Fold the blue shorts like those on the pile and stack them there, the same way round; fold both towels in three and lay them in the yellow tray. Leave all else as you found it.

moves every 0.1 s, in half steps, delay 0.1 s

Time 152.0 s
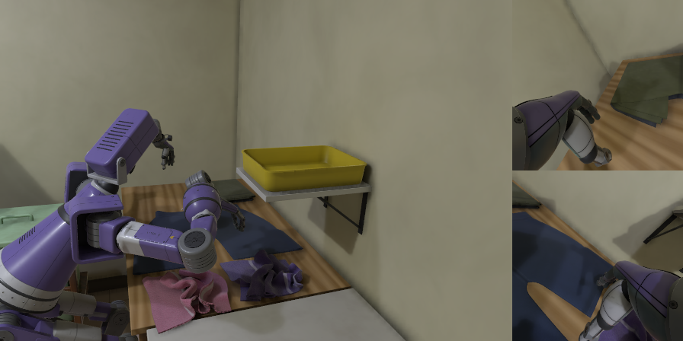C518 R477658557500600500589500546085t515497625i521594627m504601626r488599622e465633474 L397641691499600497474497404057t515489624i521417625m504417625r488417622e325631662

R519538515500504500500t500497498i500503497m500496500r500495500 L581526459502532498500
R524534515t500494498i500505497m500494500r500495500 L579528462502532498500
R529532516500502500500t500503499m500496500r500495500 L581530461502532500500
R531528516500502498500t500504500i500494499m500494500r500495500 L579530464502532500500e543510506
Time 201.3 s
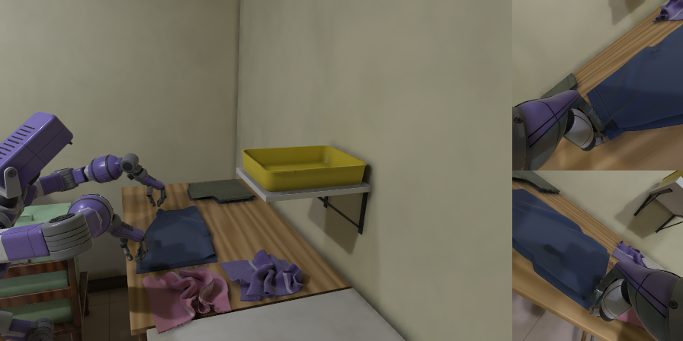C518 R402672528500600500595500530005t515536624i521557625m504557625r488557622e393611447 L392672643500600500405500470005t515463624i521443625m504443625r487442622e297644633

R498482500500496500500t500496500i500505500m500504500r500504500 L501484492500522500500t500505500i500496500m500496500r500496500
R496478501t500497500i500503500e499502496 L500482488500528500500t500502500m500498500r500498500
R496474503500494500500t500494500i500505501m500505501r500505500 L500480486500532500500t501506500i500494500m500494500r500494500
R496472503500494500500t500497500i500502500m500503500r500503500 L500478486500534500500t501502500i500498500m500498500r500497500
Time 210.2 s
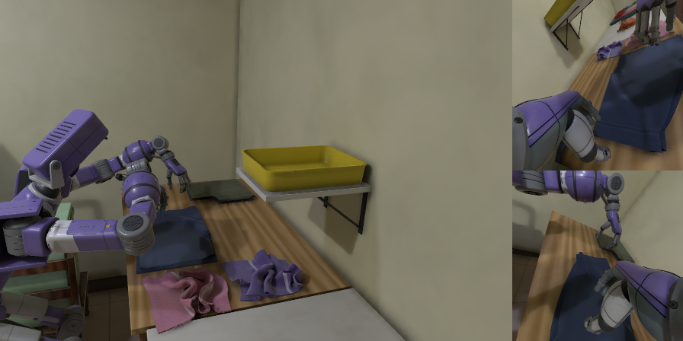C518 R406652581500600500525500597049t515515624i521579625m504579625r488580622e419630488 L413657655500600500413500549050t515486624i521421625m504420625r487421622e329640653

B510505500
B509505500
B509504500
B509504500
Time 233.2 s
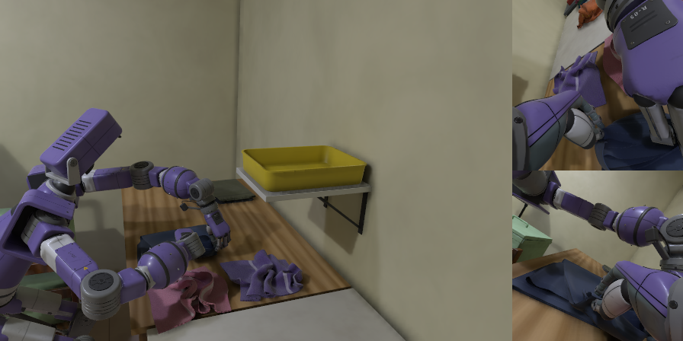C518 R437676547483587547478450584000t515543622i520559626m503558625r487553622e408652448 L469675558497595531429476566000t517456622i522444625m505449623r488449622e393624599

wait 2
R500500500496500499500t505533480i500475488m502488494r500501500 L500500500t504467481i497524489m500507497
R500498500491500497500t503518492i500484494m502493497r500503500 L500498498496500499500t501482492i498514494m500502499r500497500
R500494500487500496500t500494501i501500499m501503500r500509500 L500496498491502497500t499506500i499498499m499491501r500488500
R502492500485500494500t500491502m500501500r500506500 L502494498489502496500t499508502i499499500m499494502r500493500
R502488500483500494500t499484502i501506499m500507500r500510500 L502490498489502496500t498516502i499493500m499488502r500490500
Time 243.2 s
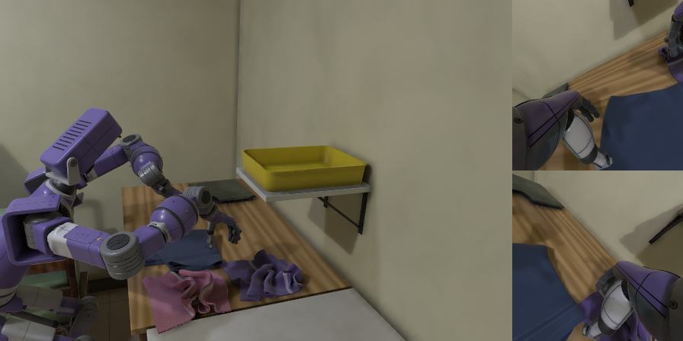C518 R475661539500600500576500565066t514506624i521588625m504588625r487589622e419631461 L431660581500600500424500435067t514494624i521412625m504412625r487412622e374604630

hold
B500499501
B499496507
B497491515
B496486523
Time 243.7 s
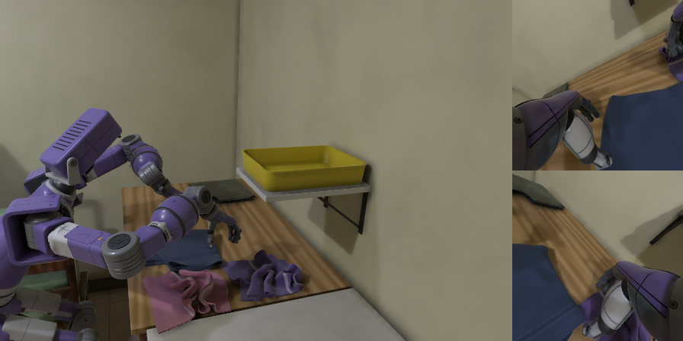C518 R475661540500600500575500566066t514506624i521588625m504588625r487589622e419631461 L431660582500600500425500434067t514494624i521412625m504412625r487412622e374604630

B495481531
B494476538
B493473544
B492469551
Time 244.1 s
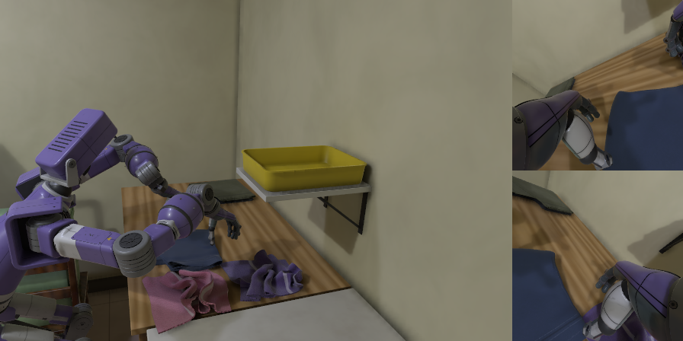C518 R475661547500600500569500573066t514506624i521588625m504588625r487589622e426631463 L427660585500600500432500427067t514494624i521412625m504412625r487412622e366604628

B491466556
B491463560
B491461562
B491461563
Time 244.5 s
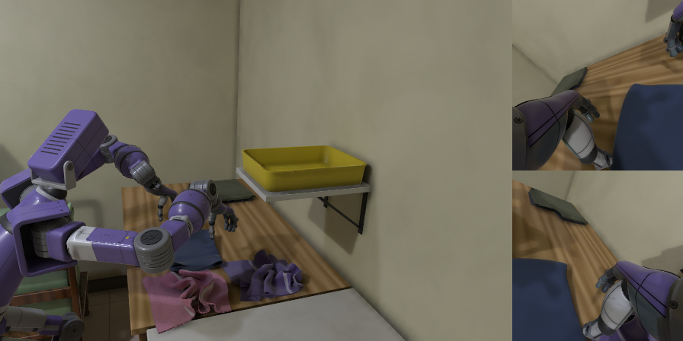C518 R472661560500600500556500583066t514506624i521588625m504588625r487589622e437631468 L418660589500600500444500417067t515494624i521412625m504412625r487412622e352604622

B491461564
B491461564
B491463561
B491465558
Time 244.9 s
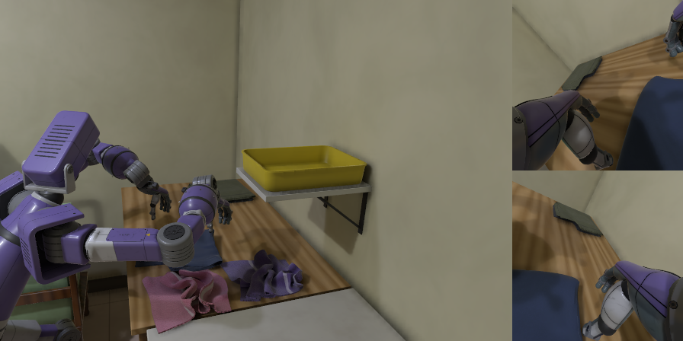C518 R467661573500600500540500592066t514506624i521588625m504588625r487589622e450631477 L409660592500600500461500408067t515494624i521412625m504412625r487412622e337604612

B492467554
B492470548
B493473544
B494477537
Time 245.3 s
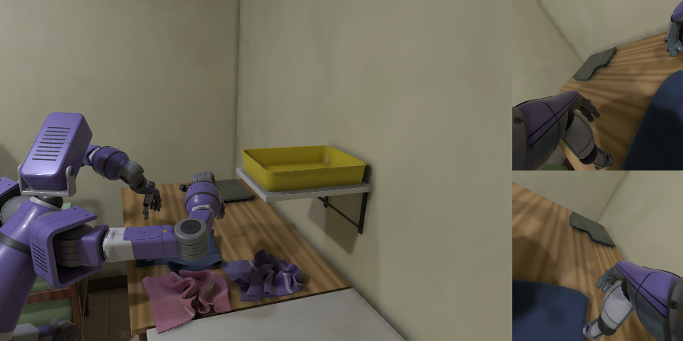C518 R461661583500600500525500597066t514506624i521588625m504588625r487589622e459631486 L400660593500600500475500403067t515494624i521412625m504412625r487412622e327604601

B495482530
B496487521
B498492513
hold
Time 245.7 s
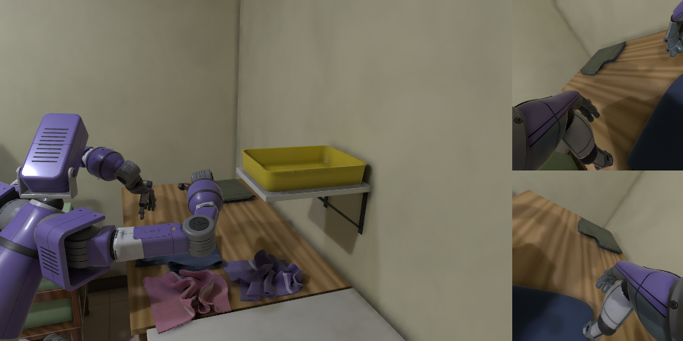C518 R457661588500600500517500598066t514506624i521588625m504588625r487589622e463631492 L396660593500600500483500401067t515494624i521412625m504412625r487412622e321604595

hold
hold
R500500500
hold
hold
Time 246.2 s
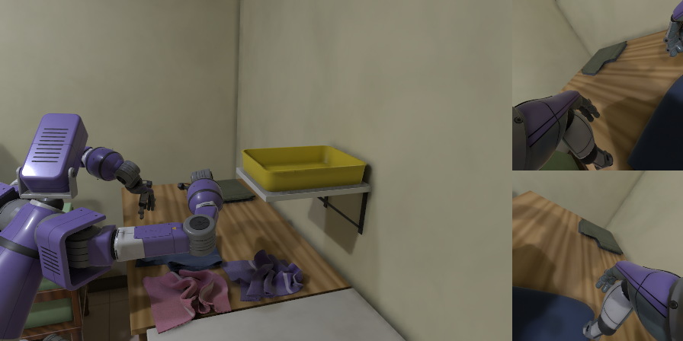C518 R457661588500600500517500599066t514506624i521588625m504588625r487589622e463631492 L396660593500600500483500401067t515494624i521412625m504412625r487412622e321604594

Ri500499500r500499500
R496500503 L507502493t500499500
R491502505498498500500t501501500r500498500 L514504486498500500500t500498500i500502500m500502500r500502500
R487506508t501507500i500497500m500498500r500498500 L521508481496502501500t501492500i500504500
R485510508496496501500t500503500 L527512478t500498500i500502500r500501499
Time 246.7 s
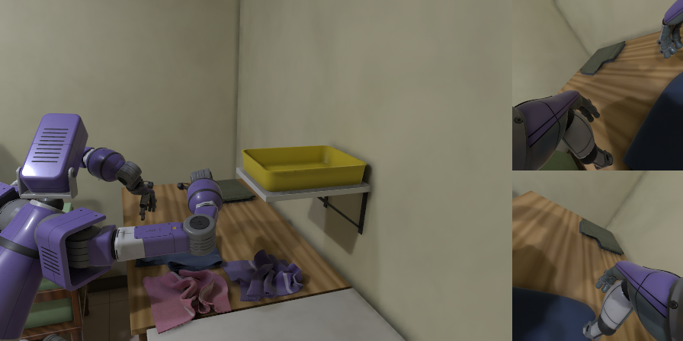C518 R455662589500600499516501599064t515508624i521587625m504587625r487587622e463631494 L398661590500600499483499401063t515492624i521414625m504413625r487413622e324605593

R483514509496496501500t500507500i500495500m500498500r500497500 L530518473496502501500t501494500i500504500m500502500r500503500
R483520509494496501500t501518499i500489500m500494500r500496500 L528524473496502501500t501483498i500511499m500507499r500504500
R485528506494496501500t500501500i500498500m500496500 L525532476496502501500t500499500i500503500m500504500
R488534504496496501500i500501500 L521536481496502501500t500490499i500507500m500505500
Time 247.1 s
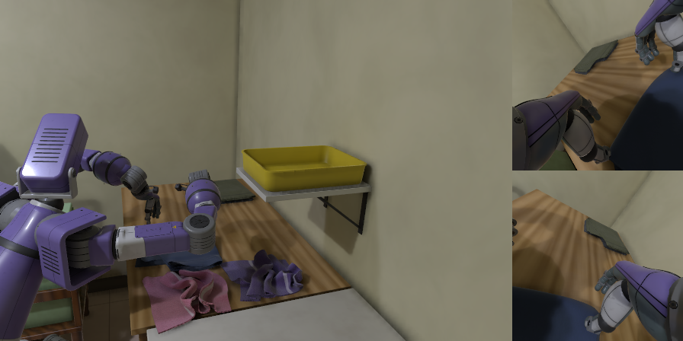C518 R452665591500600496514504599046t516520624i521579625m504583625r487584622e463631496 L404665585499600496482496402046t516481624i521422625m504418625r487416622e329607592

R496538501 L518542485t499508501i500496501m500499501e522516497
R498542498 L513544490i500497500
R499542496 L507540495
R500536498 L506534497
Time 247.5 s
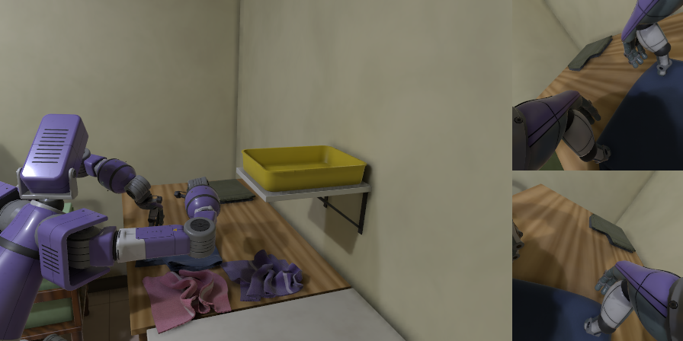C518 R451674591500600495512505599055t515512624i521582625m504582625r487583622e463636496 L407674583499600495481495402053t515487625i521419625m504418625r487417622e335612592

R500528498e500506498 L502528498
R500520498e500502498 L500520500
Re500500498 L500510500
hold
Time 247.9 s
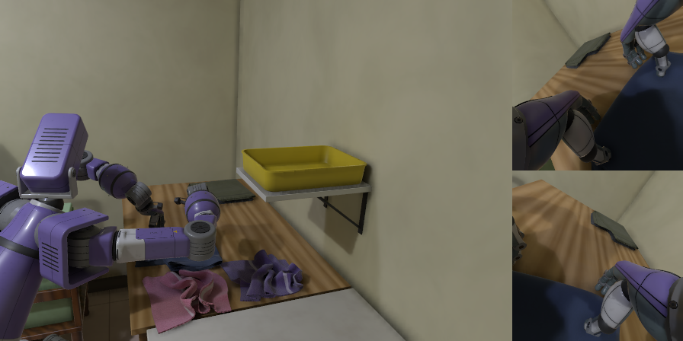C518 R451678590500600495512505599055t515512624i521582625m504582625r487583622e463637496 L407678582499600495481495402054t515487625i521418625m504418625r487417622e336614592

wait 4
R500502500 L500500500
R500506500 L500504500
R500508500 L500506500
R500508500 L500508498
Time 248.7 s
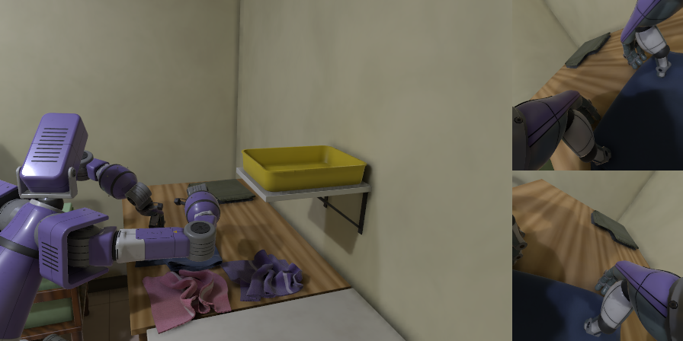C518 R451679590500600495512505599055t515512624i521582625m504582625r487583622e463637495 L407679582499600495481495402054t515488625i521418625m504418625r487417622e336614592

R500508500 L500508498
R500508500 L500508500
R500508500 L500508500
R500508500 L500508500t501501499
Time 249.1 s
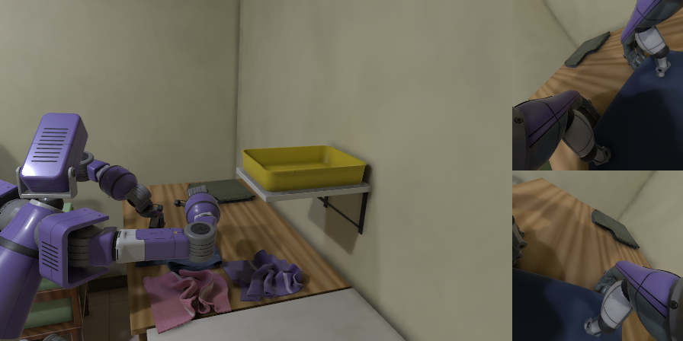C518 R451680590499600495512505599055t515512624i521582625m504582625r487583622e463638495 L407680582499600495481495402054t515487625i521418625m504418625r487417622e336615592

R500508498 L500508498
R502508498
R502508500 Lt501502500
Rt501499501 L500506500
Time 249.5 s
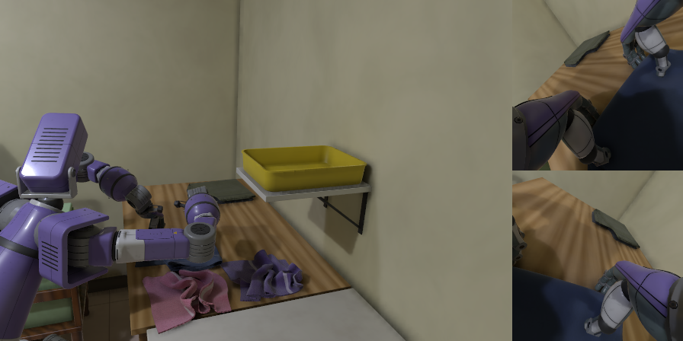C518 R451681590500600495512505599054t515512624i521582625m504582625r487583622e463638495 L407681582499600495481495402054t515487624i521418625m504418625r487417622e336615592

R500508500
R500510498
L500506500t501502501
Rt501498500
hold
Lt501503501
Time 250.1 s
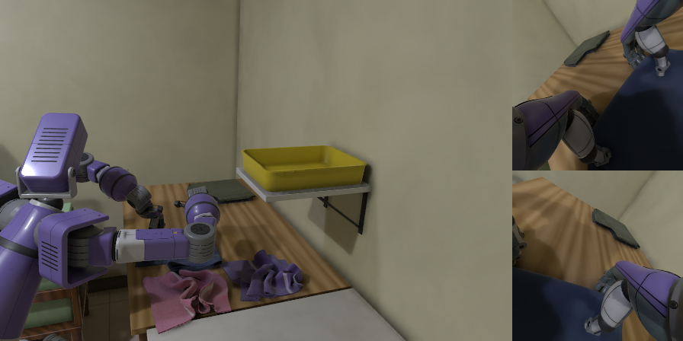C518 R451681590499600495512505599054t515512625i521582625m504582625r487583622e463638495 L407681582499600494481494402054t515488624i521418625m504418625r487417622e336616592

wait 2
Rt501502500i500498500m500499500r500495500 Lt500498500i500502500m500501500r500505500
Rt501514499i500492500m500496500r500494500 Lt501486498i500508499m500505499r500506500
Rt501504500i500498500m500499500r500496500 Lt500498500i500502500m500501500r500503500
R502508500t501515498i500492499m500495499r500496500 Lt501484498i500509499m500506499r500505500
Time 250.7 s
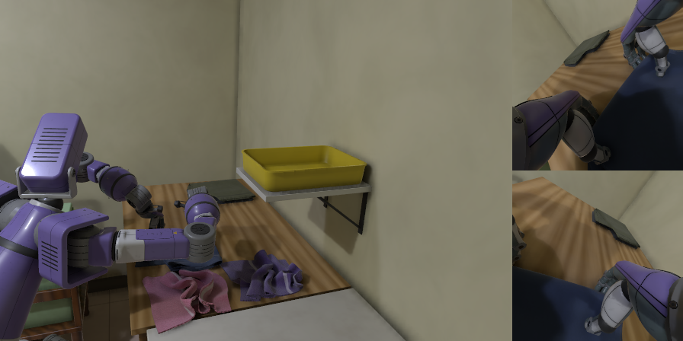C518 R451681590499600495512505599048t515515624i521577625m504580625r487578622e463638495 L407681582499600494481494402048t515484624i521423625m504421625r487422622e336615592

Rt502527495i500487498m500492499r500495500 Lt502471493i499515497m500510498r500505500
Rt503532492i499484497m500490498 Lt503467491i499518497m500511498
Rt504535488i499482496m500488498r500494500 Lt504467488i499518495m500512497r500506500
Rt502519493i500488497m500490498r500492500 Lt502486496i500511498m500508499r500508500
